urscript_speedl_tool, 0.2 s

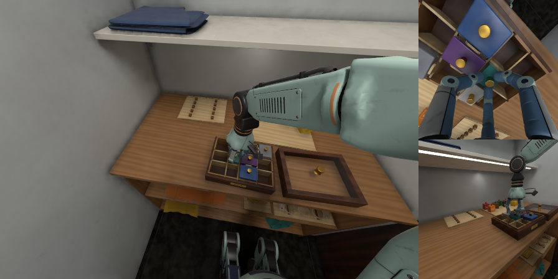R 107 480 304, 0 100 0, -100 0 3, 23, tips 0 -18 145, 17 10 145, -17 10 145. Base. Camera 560, 0 78 63, 100 0 0

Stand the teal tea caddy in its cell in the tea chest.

speedl(in_tool([0.000, 0.000, -0.007, 0.00, 0.00, 0.00]), a=5)
rq_move(188)
set_thumb([0.000, -0.010, 0.002])
set_index([0.006, 0.004, 0.002])
set_middle([-0.013, 0.008, 0.002])
set_base([0.000, 0.000, 0.00])
